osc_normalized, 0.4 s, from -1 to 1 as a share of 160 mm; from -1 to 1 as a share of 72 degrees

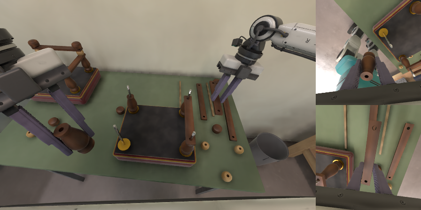R 490 -258 135, -14 21 -97, -16 -97 -18, 27. L 261 165 279, -25 -27 -93, 77 -64 -2, 40. Base. Camera 145 -2 540, 62 -2 -79, -3 -100 0

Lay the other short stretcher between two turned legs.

[0.000, 0.000, 0.000, 0.000, 0.000, 0.000, 1.00, 0.334, -0.098, -0.004, 0.103, 0.001, 0.008, 0.53, 0.000, 0.000, 0.000]
